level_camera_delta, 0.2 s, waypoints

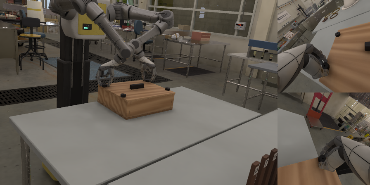R -152 402 1391, -2 100 1, -100 -2 10, 24, tips 15 30 134, 26 71 135, 7 71 136, -11 43 71. L 99 402 1596, 2 100 -1, -100 2 9, 23, tips 15 -31 135, 26 -70 136, 7 -71 135, -11 -44 71. Base. Camera 529, 3 30 95, 99 -10 0

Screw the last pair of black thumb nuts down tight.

R500500500499498501483t501504500i500495500m500499500r500500500 L499500499501499499484t500499500i499502499m500505500r500500500 B500500500
